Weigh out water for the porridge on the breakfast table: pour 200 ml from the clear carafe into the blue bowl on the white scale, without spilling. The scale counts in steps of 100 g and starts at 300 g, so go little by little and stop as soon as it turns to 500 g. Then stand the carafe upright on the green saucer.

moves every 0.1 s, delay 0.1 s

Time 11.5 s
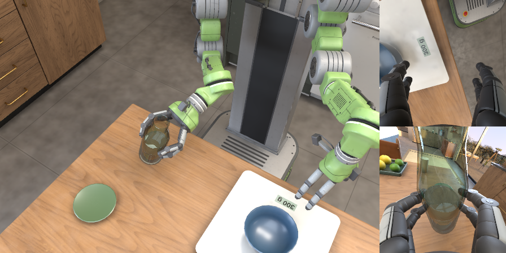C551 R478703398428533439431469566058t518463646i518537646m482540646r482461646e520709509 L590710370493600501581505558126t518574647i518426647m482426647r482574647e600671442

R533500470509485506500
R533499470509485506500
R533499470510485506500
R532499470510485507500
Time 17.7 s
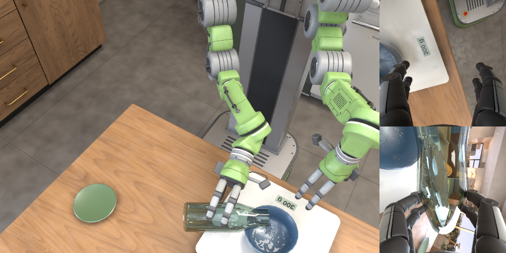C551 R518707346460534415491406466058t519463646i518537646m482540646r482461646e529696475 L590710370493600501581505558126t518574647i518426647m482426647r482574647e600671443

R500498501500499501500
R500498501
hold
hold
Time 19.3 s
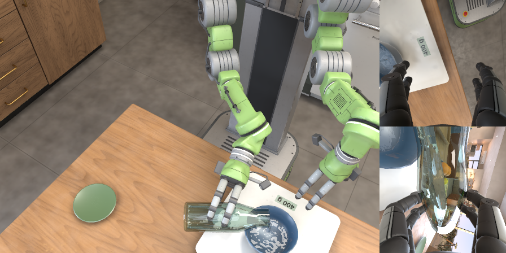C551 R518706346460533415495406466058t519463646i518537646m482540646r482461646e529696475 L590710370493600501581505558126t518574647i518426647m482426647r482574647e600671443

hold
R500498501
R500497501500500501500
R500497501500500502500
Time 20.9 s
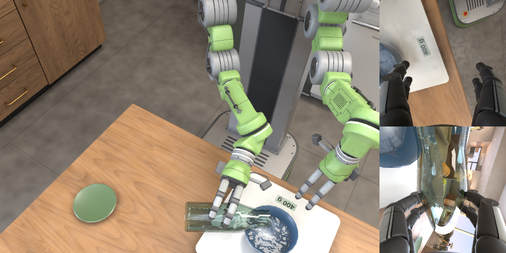C551 R519705345460532414499406465058t519463646i518537646m482540646r482461646e529696474 L590710370493600501581505558126t518574647i518426647m482426647r482574647e600671443

hold
hold
hold
hold
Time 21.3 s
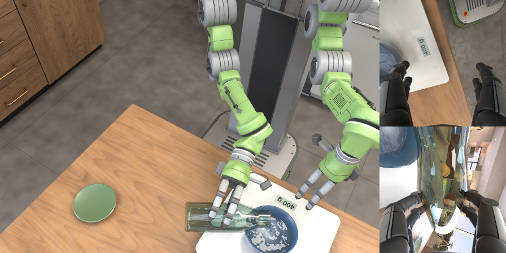C551 R519705345460532414499406465058t519463646i518537646m482540646r482461646e529696474 L590710370493600501581505558126t518574647i518426647m482426647r482574647e600671443

hold
hold
hold
hold
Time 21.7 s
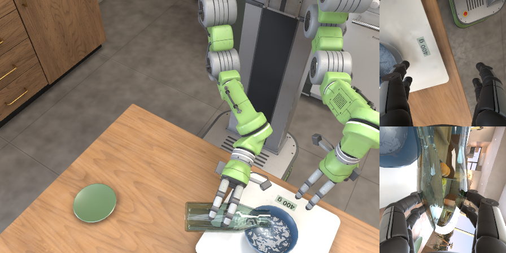C551 R519705345460532414499406465058t519463646i518537646m482540646r482461646e529696474 L590710370493600501581505558126t518574647i518426647m482426647r482574647e600671443

hold
hold
hold
hold
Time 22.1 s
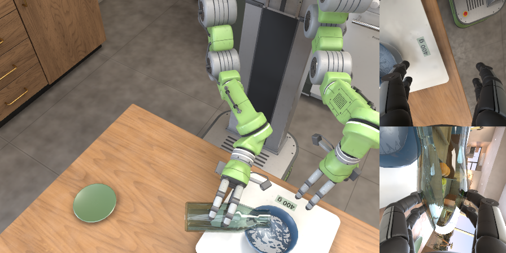C551 R519705345460532414499406465058t519463646i518537646m482540646r482461646e529696474 L590710370493600501581505558126t518574647i518426647m482426647r482574647e600671443

hold
hold
hold
R500498501499499501500
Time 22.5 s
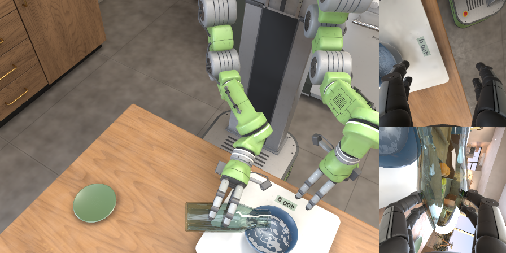C551 R519705345460532414499406465058t519463646i518537646m482540646r482461646e529696474 L590710370493600501581505558126t518574647i518426647m482426647r482574647e600671443

hold
R499498502500500500500
hold
hold
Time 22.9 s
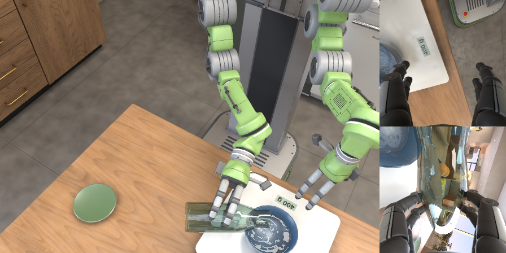C551 R519705345460531414500406466058t519463646i518537646m482540646r482461646e529696475 L590710370493600501581505558126t518574647i518426647m482426647r482574647e600671443

R500500502500501498500
R500501503499502496500
R500502505499503492500
R499504507499504488500
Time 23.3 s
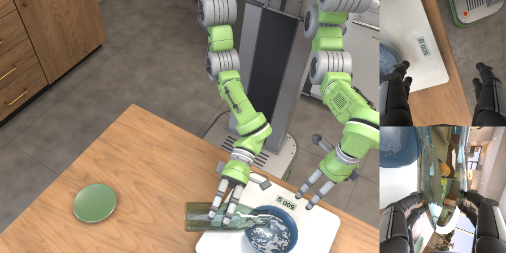C551 R518706346460532414497406466058t519463646i518537646m482540646r482461646e529696475 L590710370493600501581505558126t518574647i518426647m482426647r482574647e600671443

R500504508498505484500
R501504510497507482500
R502502510497508482500
R502500510497508482500
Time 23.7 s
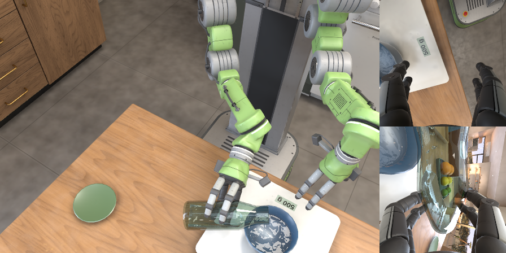C551 R519708348461538416474408470058t519463646i518537646m482540646r482461646e529697476 L590710370493600501581505558126t518574647i518426647m482426647r482574647e600671443

R502496511496508482500
R501494512496508483500
R497491511495509484500
R491491511494509485500
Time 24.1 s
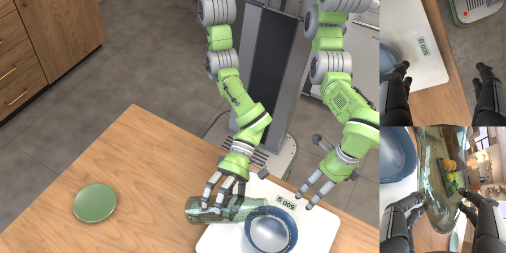C551 R520708353462544419448417479058t519463646i518537646m482540646r482461646e529698478 L590710370493600501581505558126t518574647i518426647m482426647r482574647e600671443

R480493511492510486500
R470494511491511487500
R461495510490512488500
R456497510490512488500
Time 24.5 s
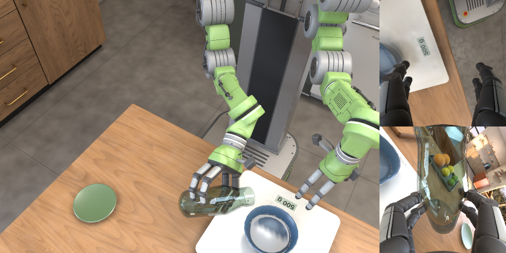C551 R512705357460544420429429497058t519463646i518537646m482540646r482461646e526699481 L590710370493600501581505558126t518574647i518426647m482426647r482574647e600671442

R454498510490512489500
R454497510489512489500
R454497510489513489500
R453498511490513489500
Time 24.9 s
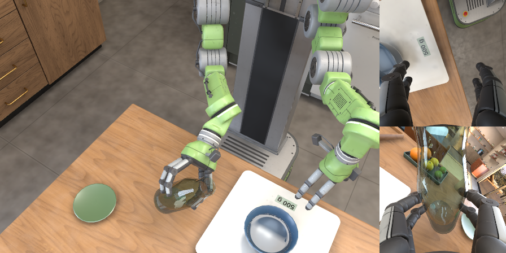C551 R493704360453539421419444520058t519463646i518537646m482540646r482461646e521701484 L590710370493600501581505558126t518574647i518426647m482426647r482574647e600671442

R453497510490513489500
R453497510489512489500
R454497510489512489500
R453498510490513489500
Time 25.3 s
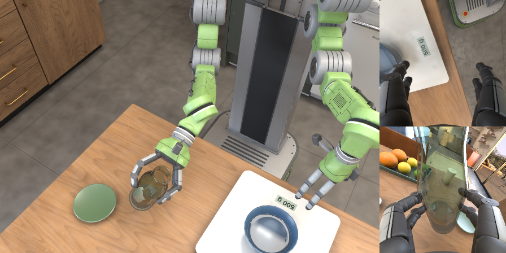C551 R472704364445536424417463542058t519463646i518537646m482540646r482461646e516702486 L590710370493600501581505558126t518574647i518426647m482426647r482574647e600671443

R453497510490513489500
R454498510489513490500
R457499510490512490500
R460502509492510491500
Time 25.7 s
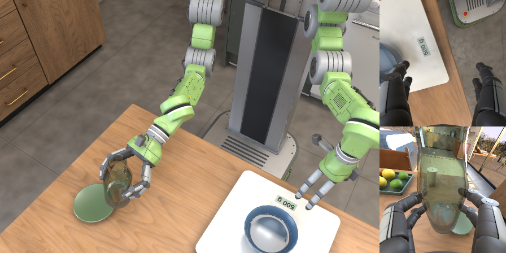C551 R452703368437534430423485561058t519463646i518537646m482540646r482461646e511701485 L590710370493600501581505558126t518574647i518426647m482426647r482574647e600671443

R465505508493507493500
R472511507495505496500
R481514505498503498500
R487514504
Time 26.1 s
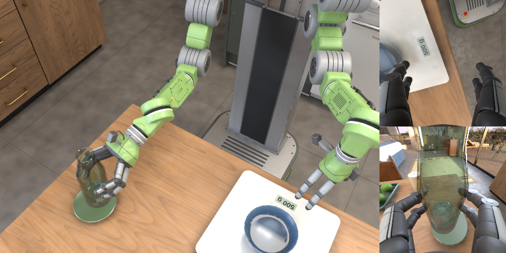C551 R437707371433534434429499571058t519463646i518537646m482540646r482461646e506700484 L590710370493600501581505558126t518574647i518426647m482426647r482574647e600671443

R492510503
R495506502
hold
R500500502
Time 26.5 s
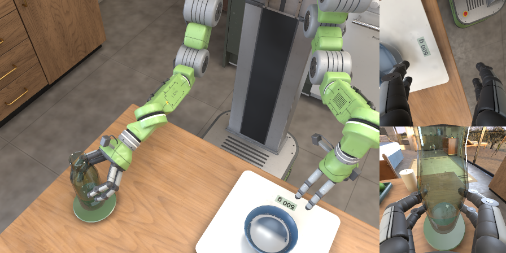C551 R433712372433534434430500571058t519463646i518537646m482540646r482461646e505700484 L590710370493600501581505558126t518574647i518426647m482426647r482574647e600671443

hold
hold
hold
R500500501
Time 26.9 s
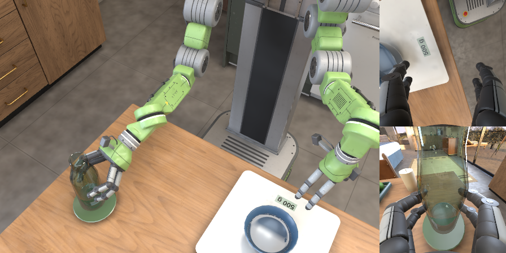C551 R432712372433534434430500571058t519463646i518537646m482540646r482461646e505700484 L590710370493600501581505558126t518574647i518426647m482426647r482574647e600671443

R500502501
R500504501
R501505501
R501505501
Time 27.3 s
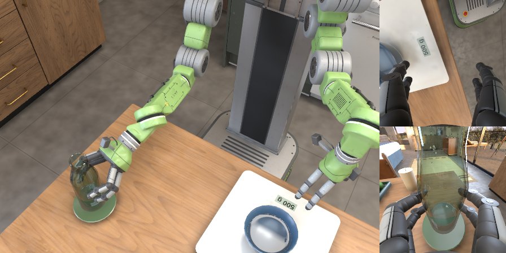C551 R432713372433534434430500571058t519463646i518537646m482540646r482461646e505700484 L590710370493600501581505558126t518574647i518426647m482426647r482574647e600671443

R501504501
R500504501
R500504501
R500504502
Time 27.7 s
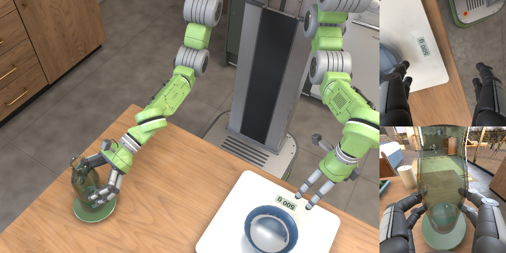C551 R432716372433534434430500571058t519463646i518537646m482540646r482461646e505700484 L590710370493600501581505558126t518574647i518426647m482426647r482574647e600671443

R500499501
hold
R500499501
hold
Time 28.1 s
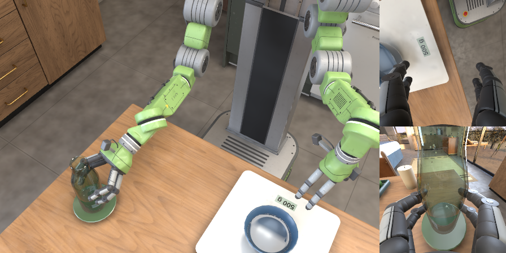C551 R432716372433534434430500571058t519463646i518537646m482540646r482461646e505700484 L590710370493600501581505558126t518574647i518426647m482426647r482574647e600671442

hold
hold
Rt500532490i500454482m500453484r500545484
R500500502t500515497i500478495m500477496r500522496
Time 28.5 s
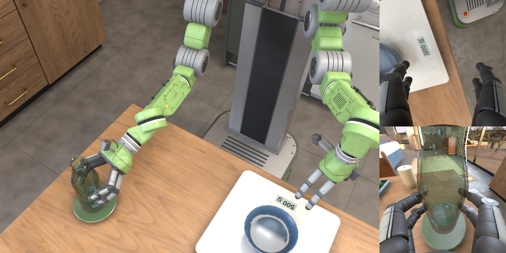C551 R432716372433534434430500571058t519463646i518537646m482540646r482461646e505700484 L590710370493600501581505558126t518574647i518426647m482426647r482574647e600671443

Rt500499500i500500501m500500501r500500501
Ri500501500m500501500r500499500
Rt500499500i500501500m500501500r500499500
Rt500499500i500501500m500501500r500499500
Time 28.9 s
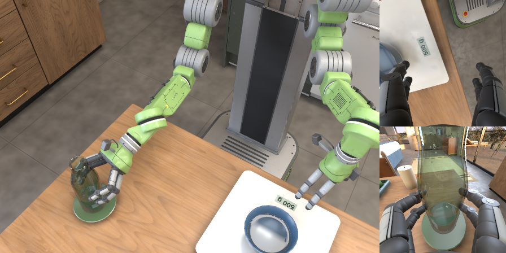C551 R432716372433534434430500571063t519460646i518540647m482542647r482459647e505700484 L590710370493600501581505558126t518574647i518426647m482426647r482574647e600671443

Rt500497500i500503500m500503500r500497500
Rt500492500i500509500m500508500r500492500
Rt500491500i500508500m500506500r500493500
Rt500495500i500505500m500502500r500497500
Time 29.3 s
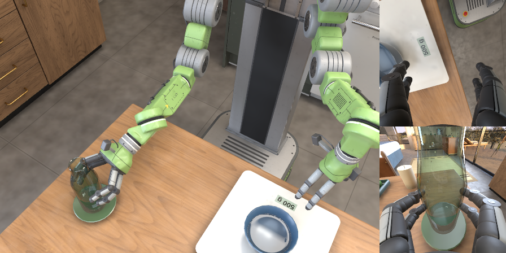C551 R432716372433534434430500571071t519456646i518543647m482546647r482455647e505700484 L590710370493600501581505558126t518574647i518426647m482426647r482574647e600671443

hold
R502498503i500501500m500501500r500499500
R505496506m500501500r500499500
R511493511t500496500i500505500m500505500r500495500
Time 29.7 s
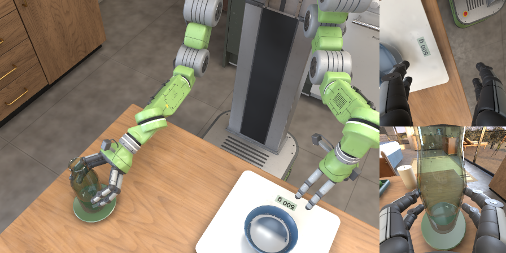C551 R433716373433534434430500571080t519451646i518548647m482548647r482451647e505700485 L590710370493600501581505558126t518574647i518426647m482426647r482574647e600671443

R516491516t500499500i500501500m500501500r500499500
R521489521t500494500i500506500m500505500r500495500
R523487525t500496501i500501500m500501500r500499500
R523487525t500494500i500506500m500506500r500495500
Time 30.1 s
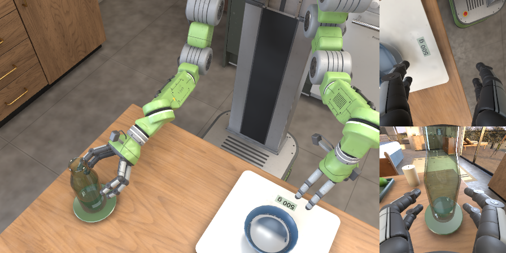C551 R439712379433534434430500571086t519449646i518551647m482551647r482448647e509703491 L590710370493600501581505558126t518574647i518426647m482426647r482574647e600671443

R521488522i500500499m500501500r500499500
R516491516t500497500i500505500m500505500r500495500
R510494510t500492500i500510500m500509500r500491500
R505497506r500491500
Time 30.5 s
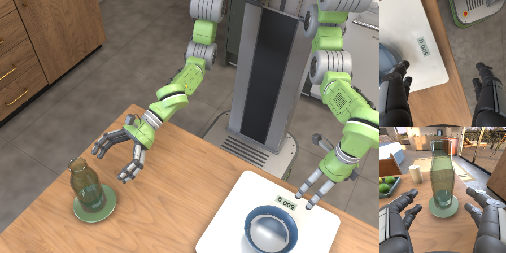C551 R448708387433534434430500571096t519443647i518554647m482555647r482445647e513706499 L590710370493600501581505558126t518574647i518426647m482426647r482574647e600671442

hold
hold
hold
hold
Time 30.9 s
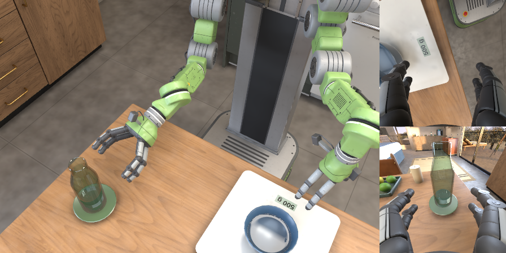C551 R449707389433534434430500571112t519436647i518564647m482563647r482436647e514707501 L590710370493600501581505558126t518574647i518426647m482426647r482574647e600671442

hold
hold
R500500501
hold
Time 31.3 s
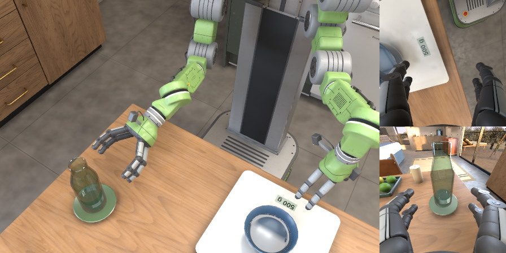C551 R449707389433534434430500571112t519435647i518564647m482564647r482436647e514707501 L590710370493600501581505558126t518574647i518426647m482426647r482574647e600671442

hold
hold
hold
hold
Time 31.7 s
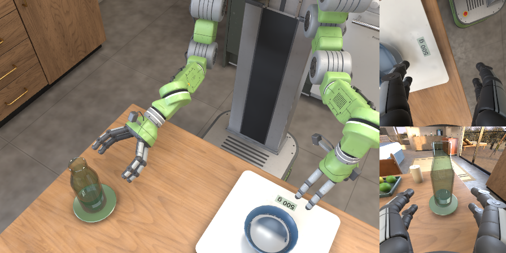C551 R449707389433534434430500571112t519435647i518564647m482564647r482436647e514707501 L590710370493600501581505558126t518574647i518426647m482426647r482574647e600671442

hold
hold
hold
hold
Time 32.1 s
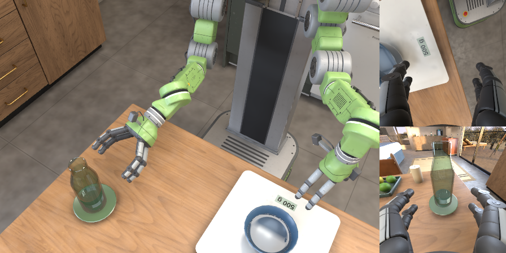C551 R449707389433534434430500571112t519435647i518564647m482564647r482436647e514707501 L590710370493600501581505558126t518574647i518426647m482426647r482574647e600671442

hold
hold
hold
hold
